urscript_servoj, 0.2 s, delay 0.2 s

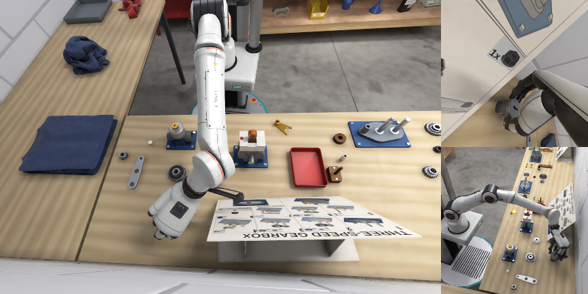R joints -11 50 61 149 -65 -116, 835 1 52, -15 -42 -89, 94 -34 0, 49, tips 22 29 177, 33 98 178, 9 101 178, -14 57 94, -30 56 85. Torso joints 405. Camera 921 226 721, -46 -16 -87, -19 98 -8
servoj([-0.1980, 0.8813, 1.0636, 2.5993, -1.1372, -2.0224])
rq_move(164)
set_thumb([0.022, 0.029, 0.177])
set_index([0.033, 0.098, 0.178])
set_middle([0.009, 0.101, 0.178])
set_ring([-0.014, 0.057, 0.094])
set_little([-0.030, 0.056, 0.085])
set_torso([0.405])

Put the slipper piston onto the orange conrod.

rq_move(196)
set_thumb([0.023, 0.045, 0.174])
set_index([0.033, 0.092, 0.176])
set_middle([0.009, 0.092, 0.176])
set_ring([-0.014, 0.057, 0.090])
set_little([-0.029, 0.056, 0.081])
